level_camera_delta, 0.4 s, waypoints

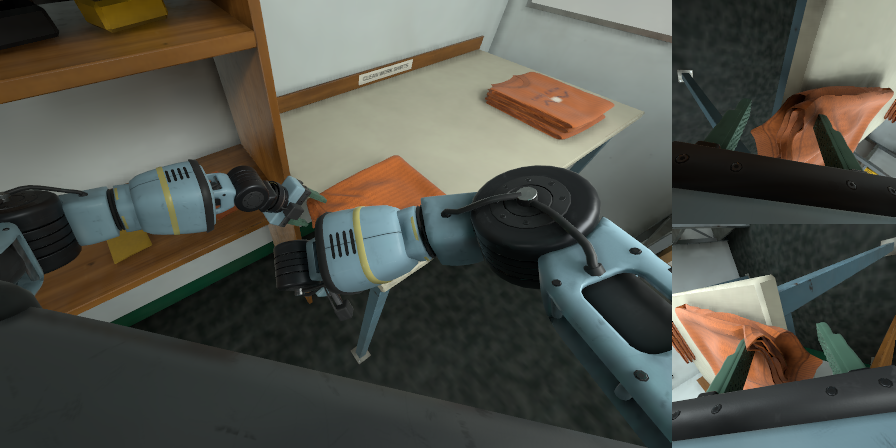R 54 530 289, 56 74 37, -61 67 -42, 72. L -62 530 463, 56 74 37, 62 -67 41, 72. Base. Head 12 52. Camera 1351, 0 78 62, 100 0 0

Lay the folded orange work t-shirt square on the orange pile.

R502503501500500500500 L502503501500500500501 B500500500 E500500
